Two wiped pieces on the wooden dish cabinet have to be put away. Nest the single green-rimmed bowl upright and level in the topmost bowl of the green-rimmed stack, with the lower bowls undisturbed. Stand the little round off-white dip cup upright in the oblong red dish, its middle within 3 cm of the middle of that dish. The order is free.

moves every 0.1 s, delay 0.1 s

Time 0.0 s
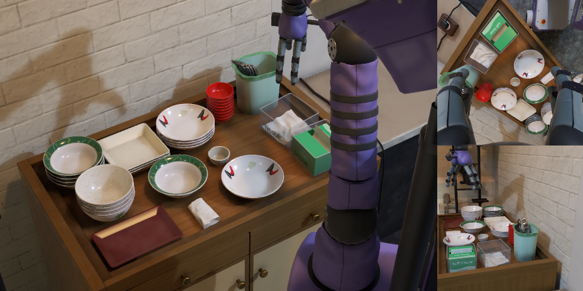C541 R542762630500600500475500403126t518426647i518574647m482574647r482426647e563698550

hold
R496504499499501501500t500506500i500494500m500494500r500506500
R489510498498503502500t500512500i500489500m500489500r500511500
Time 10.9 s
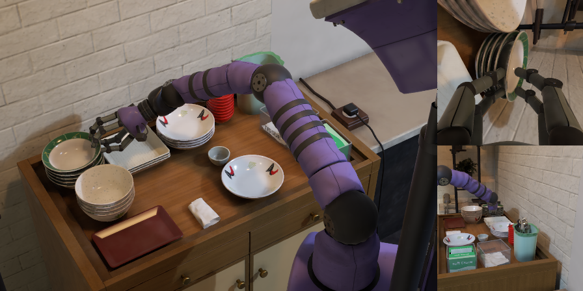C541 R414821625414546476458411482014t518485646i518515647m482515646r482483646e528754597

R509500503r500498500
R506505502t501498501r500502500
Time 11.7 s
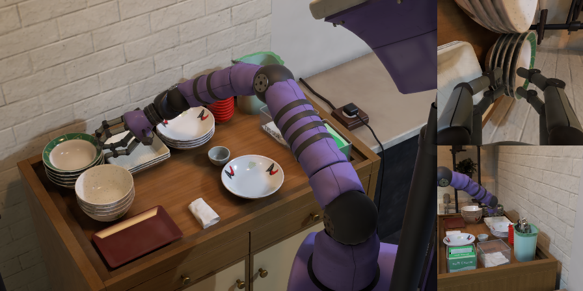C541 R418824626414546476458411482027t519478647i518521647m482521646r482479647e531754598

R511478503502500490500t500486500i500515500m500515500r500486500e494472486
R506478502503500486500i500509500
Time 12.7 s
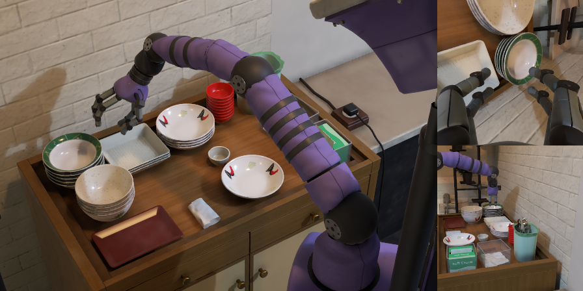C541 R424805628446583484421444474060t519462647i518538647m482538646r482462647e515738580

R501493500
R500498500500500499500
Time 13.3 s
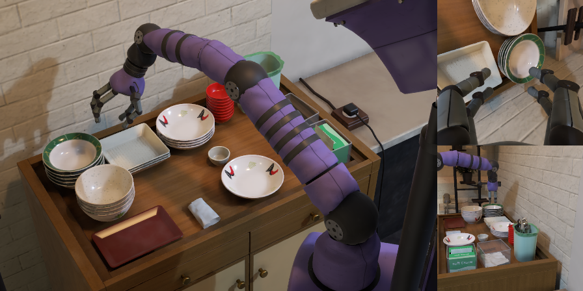C541 R424801628453587485417450474060t519462647i518538647m482538646r482462647e512739578

R517501503500499498500t500494500i500506500
R529500503501498496500
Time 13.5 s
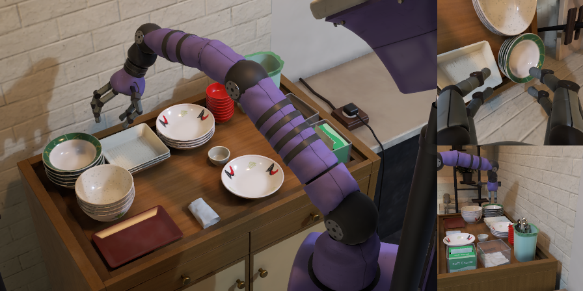C541 R425802628453587485417450474062t519461647i518539647m482539646r482461647e513739578

R539501503503497494500
R546501503504496493500
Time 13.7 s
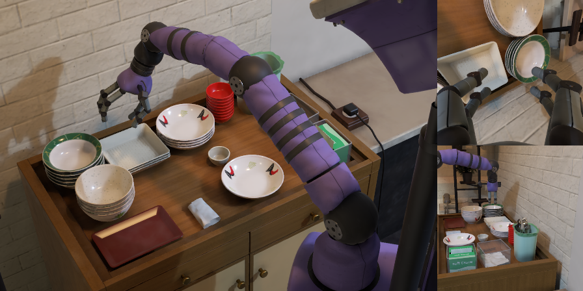C541 R434802629456589485416454471071t519456647i518543647m482543646r482457647e518733578

R549501504504496491500
R549502504504496489500
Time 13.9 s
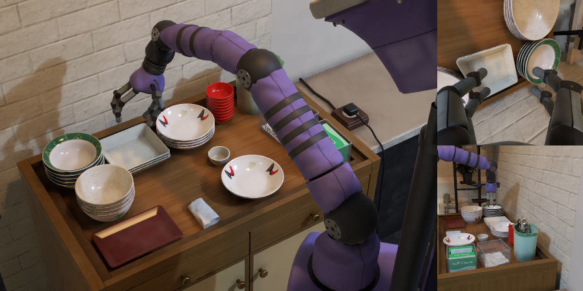C541 R442802630460591487415458468071t519456647i518544647m482544646r482457647e520730577

R548502504504495488500
R548502504505494488500
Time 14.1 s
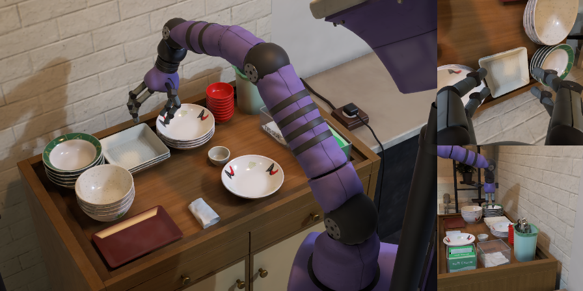C541 R456803631470595489413468463071t519456647i518544647m482544646r482456647e525724574

R549502504505495488500
R548505504505495489500
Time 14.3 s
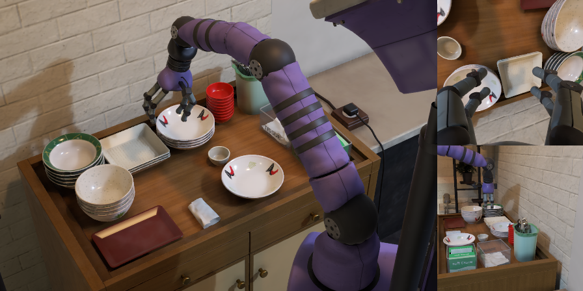C541 R464803632477597491412475459071t519456647i518544647m482544646r482456647e526722573

R547509504504495489500
R544517504504496490500
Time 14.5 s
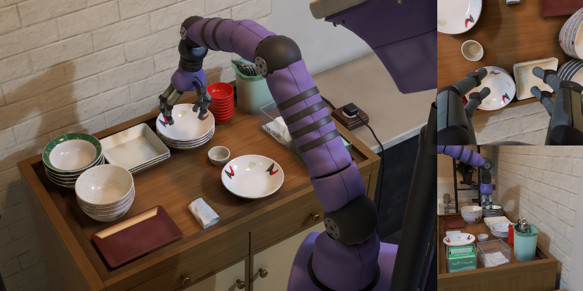C541 R478805634487599495412486454071t519456647i518544647m482544646r482456647e530717571

R539526503504496491500
R530532502503497493500
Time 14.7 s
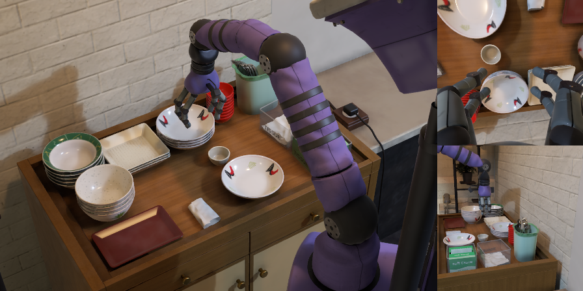C541 R487810635494600498413494451071t519456647i518544647m482544646r482456647e531717570

R519534502501498496500
R511531501501499498500
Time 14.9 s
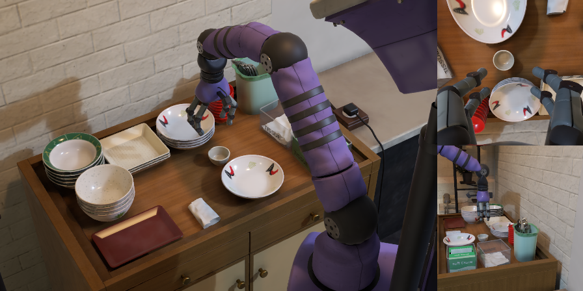C541 R492815635498600499414498450071t519456647i518544647m482544646r482456647e531717570

R505524500
R501514500
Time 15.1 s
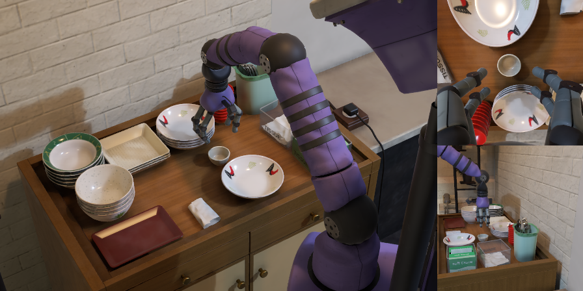C541 R495823635500600500414499449071t519456647i518544647m482544646r482456647e531719572

R500506500
R500501500
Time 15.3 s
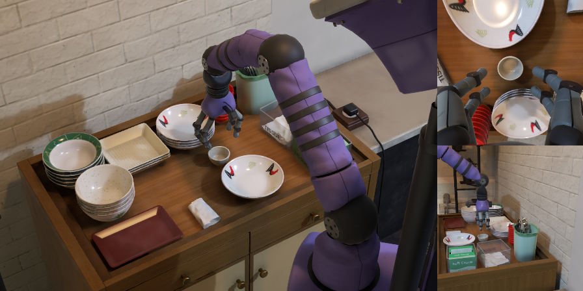C541 R495826635500600500414500449071t519456647i518544647m482544646r482456647e530720573

hold
hold
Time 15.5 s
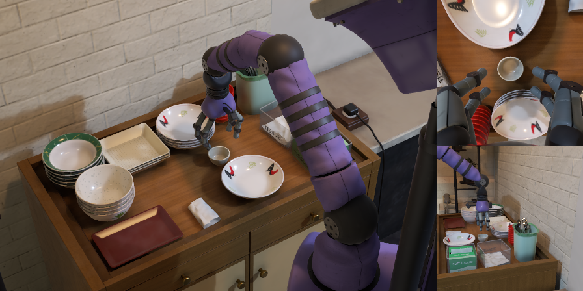C541 R495826635500600500414500449071t519456647i518544647m482544646r482456647e530720574

R500510500
R500521500
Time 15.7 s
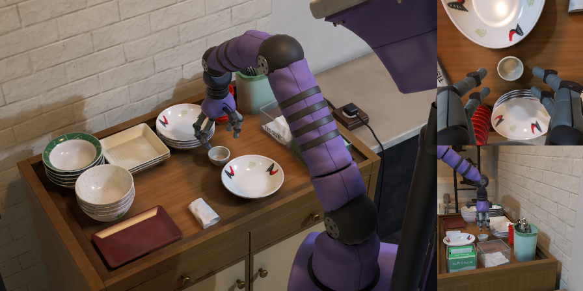C541 R495828635500600500414500449071t519456647i518544647m482544646r482456647e530721574

R500529500
R500530499
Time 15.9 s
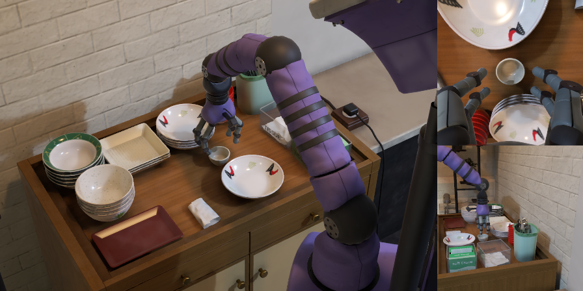C541 R495833636500600500414500449071t519456647i518544647m482544646r482456647e529722575

R501525499
R500519500
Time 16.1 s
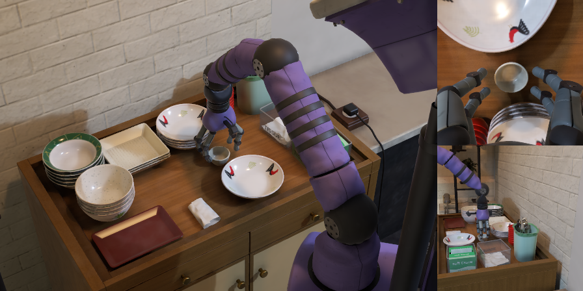C541 R496839636500600500414500449071t519456647i518544647m482544646r482456647e528725578

R499510499500500500500
hold
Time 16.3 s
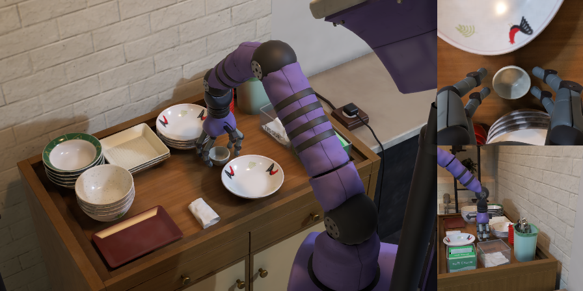C541 R496843636500600500414500449071t519456647i518544647m482544646r482456647e527727579

hold
R500500500t500503500i500498500m500497500r500503500
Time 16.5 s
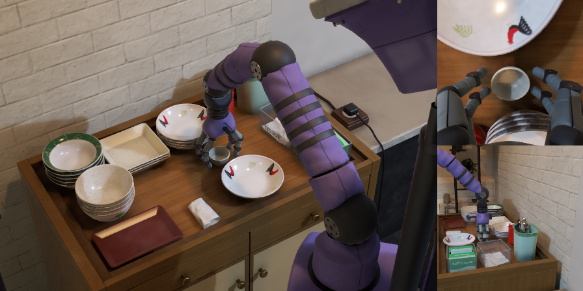C541 R495843635500600500414500449071t519456647i518544647m482544646r482456647e527727579

Rt500508500i500492500m500491500r500508500
Rt500512500i500488500m500488500r500512500
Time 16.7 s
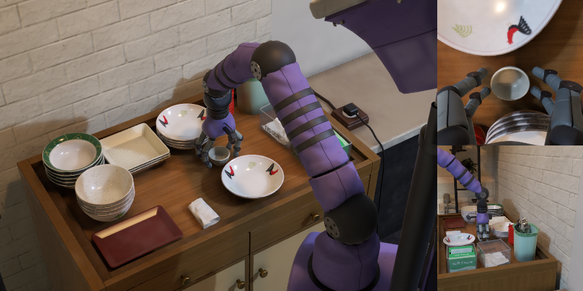C541 R495843635500600500414500449066t519460647i518541647m482540646r482459647e527728579

Rt500512500i500488500m500488500r500512500
R501499501t500502500i500498500m500498500r500502500
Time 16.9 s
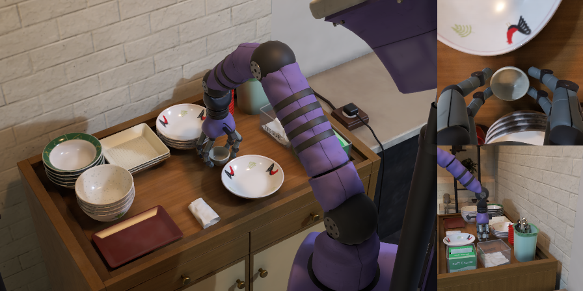C541 R495843635500600500414500449049t519468647i518533647m482533647r482467647e527728579

Rt500503499i500495499m500495499r500505499
Rt500504500i500495500m500496500r500505500
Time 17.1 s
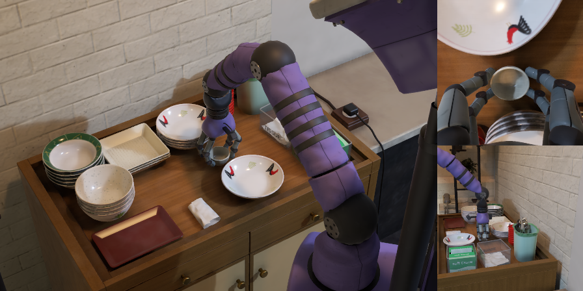C541 R495843635500600500414500449048t519468647i518533647m482532646r482468647e527728579

Rt500504499i500495499r500505499
Rt500502500m500498500
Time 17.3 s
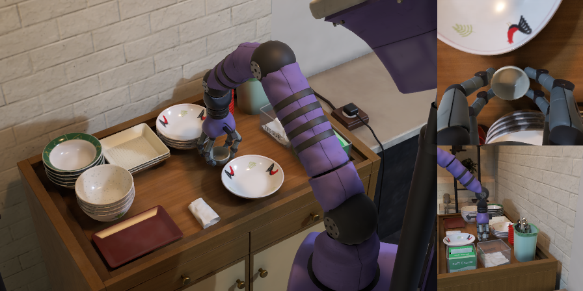C541 R495843635500600500414500449043t519471647i518530647m482530646r482471647e527727579

hold
Rm500497499
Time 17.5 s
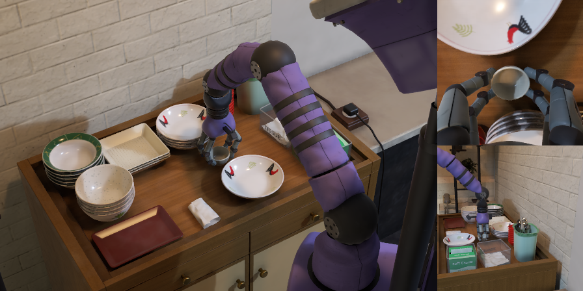C541 R495843635500600500414500449043t519471646i518530646m482529646r482471646e527727579

hold
hold
R500489500m500498500
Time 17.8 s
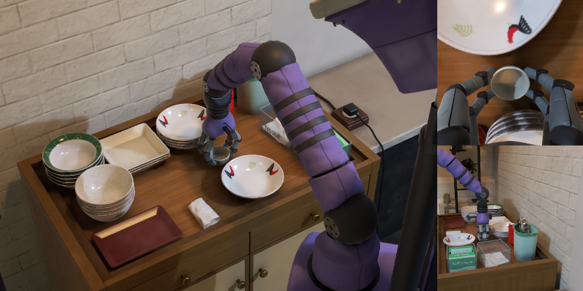C541 R495843635500600500414500449042t519471647i518529646m482529646r482471646e527727579

R500476499e501489490
R499464497
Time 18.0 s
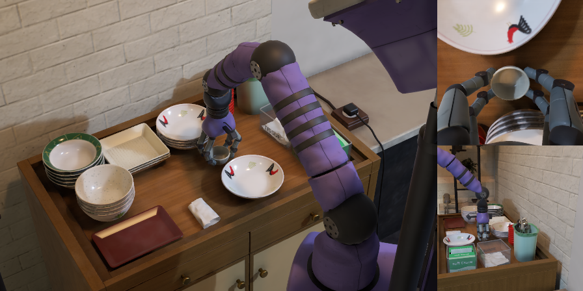C541 R495842636500600500414500449043t519471647i518529646m482529646r482471646e527727579

R495458493
R487463483
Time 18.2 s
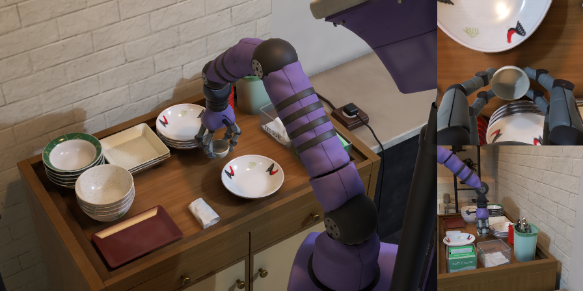C541 R495831634500600500414500449042t519471647i518529646m482529646r482471646e529721573

R478473472
R473486465
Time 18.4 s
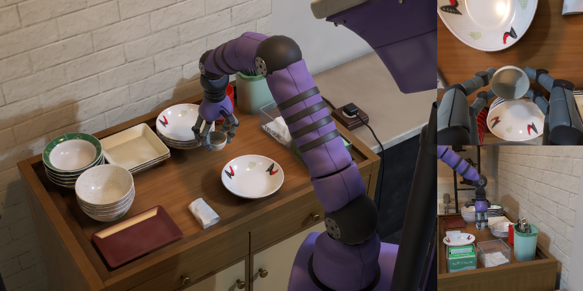C541 R492825631500600500414500449042t519471647i518529646m482529646r482471646e529718570

R471495462
R470499461
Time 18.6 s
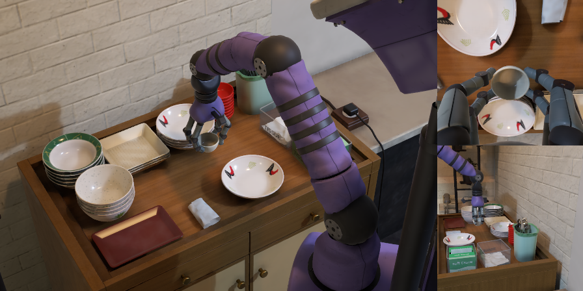C541 R485822621500600500414500449042t519471647i518529646m482529646r482471646e526715563

R470499461
R469499460
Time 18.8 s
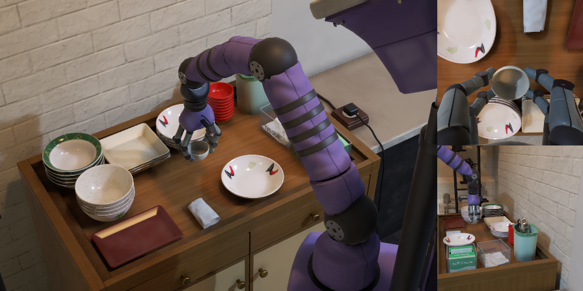C541 R478821613500600500414500449042t519471647i518529646m482529646r482471646e523713559

R470500460
R469500460
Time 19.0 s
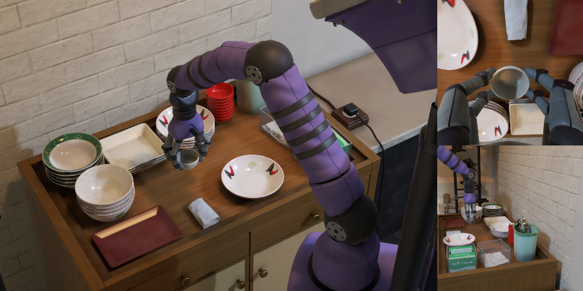C541 R473821606500600500414500449042t519471647i518529646m482529646r482471646e522713557

R469500460
R470500460
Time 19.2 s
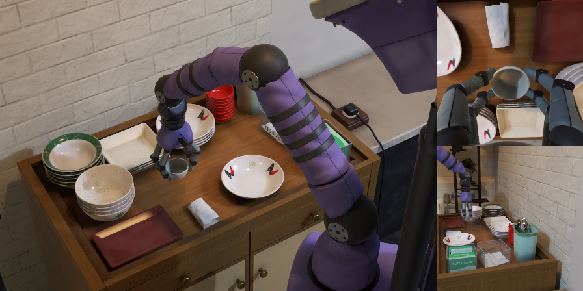C541 R466821597500600500414500449042t519471647i518529646m482529646r482471646e519713553

R470500460
R470500460
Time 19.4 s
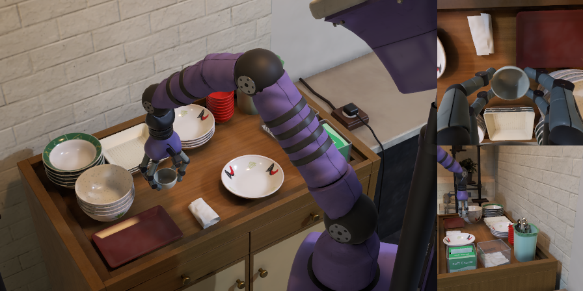C541 R458822586500600500414500449042t519471647i518529646m482529646r482471646e515713547

R470502461
R473510464
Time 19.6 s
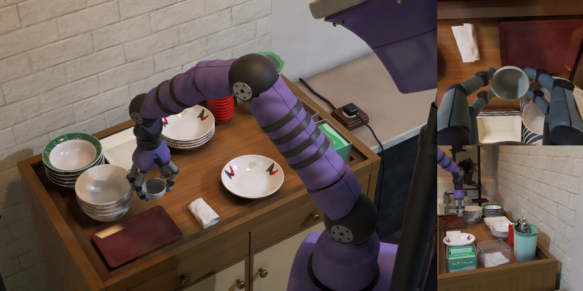C541 R452822579500600500414500449042t519471647i518529646m482529646r482471646e513713545

R476520469
R483529479
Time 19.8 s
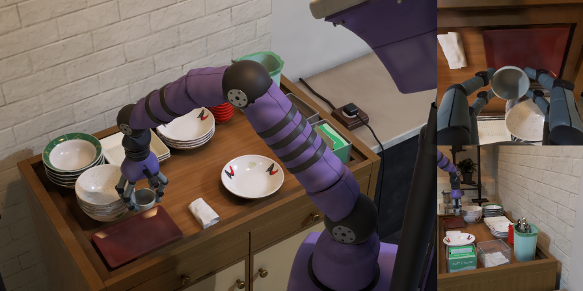C541 R445825569500600500414500450042t519471647i518529646m482529646r482471646e507717541

R492533488
R498531495
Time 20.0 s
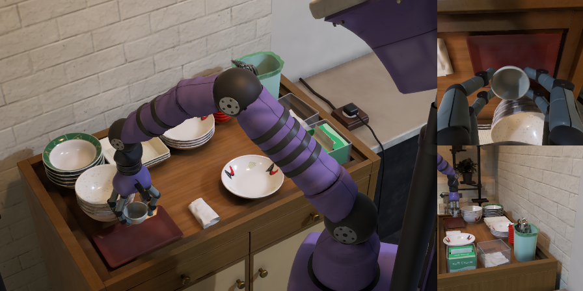C541 R442832565500600500414500449042t519471647i518529646m482529646r482471646e503720541

R499525498
R500518500
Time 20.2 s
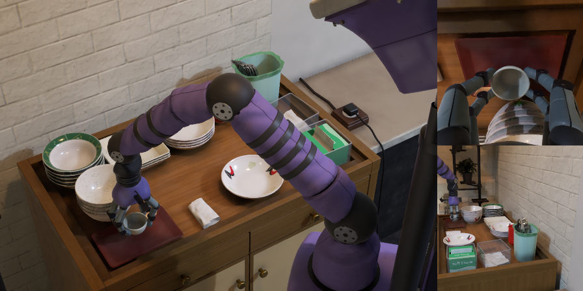C541 R442837565500600500414500449042t519471647i518529646m482529646r482471646e502722541

R500512501
R501506501
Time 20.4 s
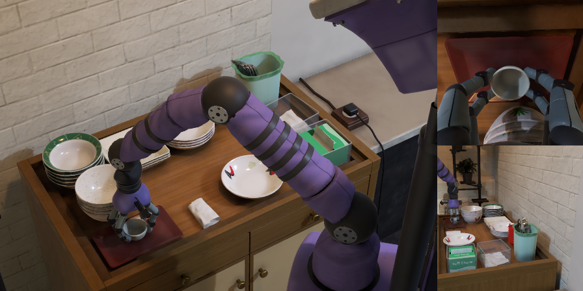C541 R442841564500600500414500449042t519471647i518529646m482529646r482471646e500724542

Rt500503499i500497500m500496499r500503500
Ri500497500r500503500
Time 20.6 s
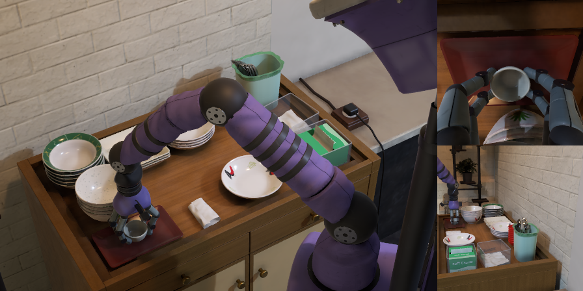C541 R442843565500600500414500449041t519472646i518529646m482528646r482472646e499725542

hold
Rt500502500m500498500
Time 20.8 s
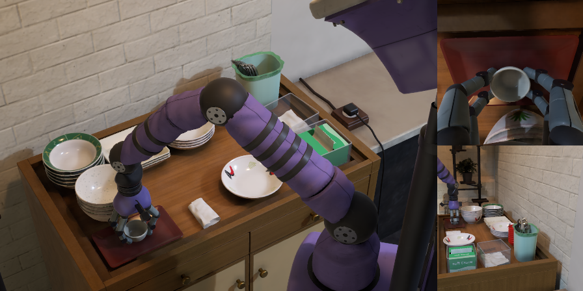C541 R442843565500600500414500449040t519472646i518528646m482527646r482473646e499725542

hold
hold
